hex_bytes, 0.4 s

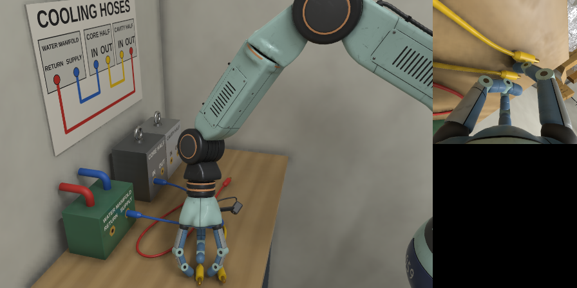R -30 553 597, 0 92 -39, 1 -39 -92, 32, tips 0 23 116, 21 12 147, -21 12 147. Base. Camera 565, 0 41 91, 100 0 0

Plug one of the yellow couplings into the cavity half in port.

7FF7FF80A800800800D7180080080078A7B580B86D7B5817800800800
